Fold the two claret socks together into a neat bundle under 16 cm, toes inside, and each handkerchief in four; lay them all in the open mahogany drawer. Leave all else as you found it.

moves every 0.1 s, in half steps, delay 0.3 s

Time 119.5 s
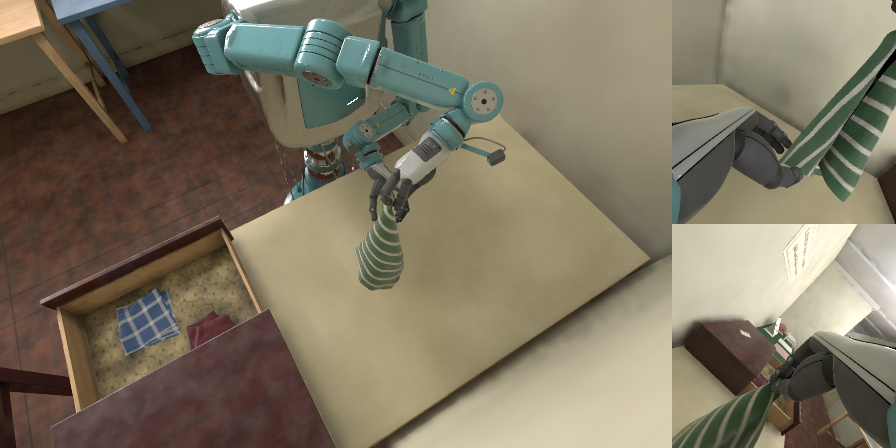C562 R523651340465591475426458447000t514540624i523544624m504550625e492611393 L525706362479545413403500523029t515476625i521433626m504431625e554703464

Lt500494500i500507500m500505500
Lt500494500i500507500m500505500
Lt500494500i500508499m500505500
Lt500494500i500505499m500505500
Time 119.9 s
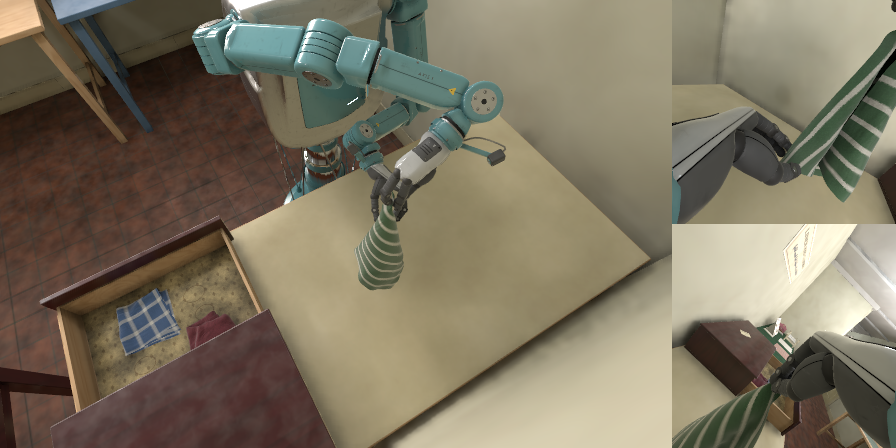C562 R523651340465591475426458447000t514540624i523544624m504550625e492611393 L525706362479545413403500523016t515470625i521442626m504437625e554703464

Lt500494500i500503499m500505500
Lt500494500i500504499m500505500
Lt500493500m500505500
Lt500492499m500506500
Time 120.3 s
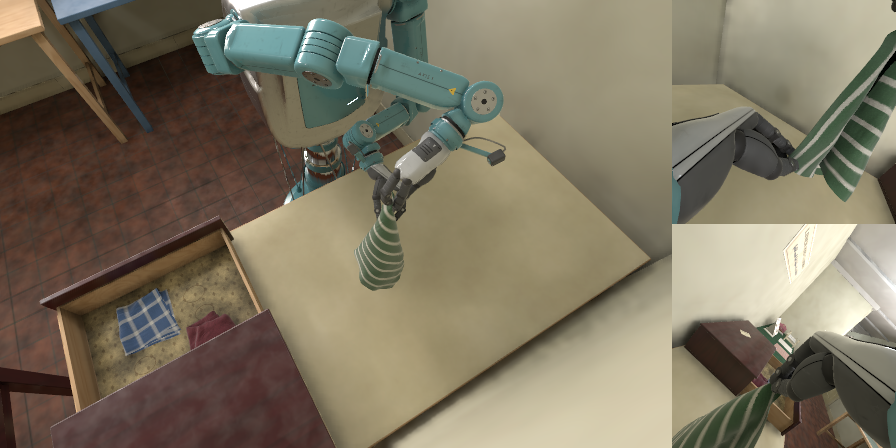C562 R523651340465591475426458447000t514540624i523544624m504550625e492611393 L525706362479545413403500523002t515463625i521449626m504443626e554703464

Lt500491499m500506500
Lt500495498i499504499m500501499
Lt501487496i498509497m500504498
Lt502480494i498512495m500506497
